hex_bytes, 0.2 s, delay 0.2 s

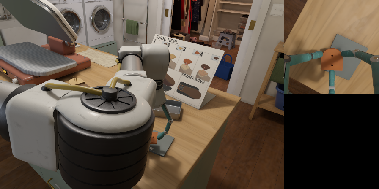R 44 482 528, 0 100 0, 56 0 83, 51, tips 0 -31 199, 29 17 199, -27 16 199. Base. Camera 543, 2 51 86, 100 -4 0

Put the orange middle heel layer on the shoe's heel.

A2280C6F57F980192CCAD80080080080A7EF7F9800800800800800800
